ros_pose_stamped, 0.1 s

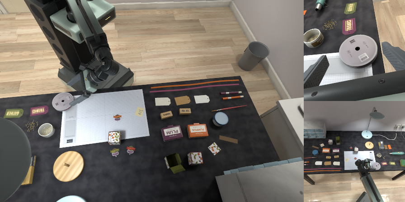R 418 -417 76, -49 -67 -55, -81 59 0, 110. Camera 958 -567 855, -22 41 -88, 81 59 7
pose: {position: {x: 0.4181, y: -0.4172, z: 0.0761}, orientation: {x: 0.397, y: -0.787, z: 0.215, w: 0.421}}
gripper: {position: 0.1100}

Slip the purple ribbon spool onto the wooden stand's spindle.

pose: {position: {x: 0.4181, y: -0.4173, z: 0.0702}, orientation: {x: 0.397, y: -0.786, z: 0.215, w: 0.422}}
